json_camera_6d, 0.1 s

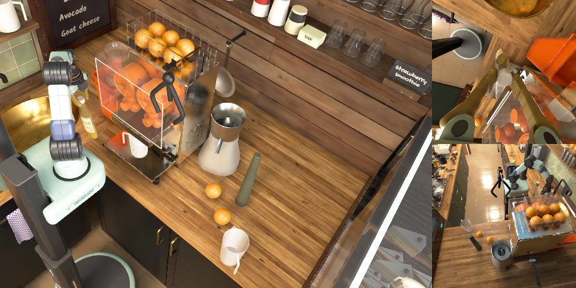R -526 -175 1428, -8 53 85, 45 -74 50, 25. Camera 2264, 13 -64 -76
{"arm": {"position": [-0.526, -0.175, 1.428], "rotation": [-0.889, -0.422, 0.175, 0.450, -0.737, 0.505], "gripper": 0.025}}

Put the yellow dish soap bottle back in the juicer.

{"arm": {"position": [-0.547, -0.199, 1.464], "rotation": [-0.934, -0.346, 0.090, 0.341, -0.785, 0.517], "gripper": 0.000}}
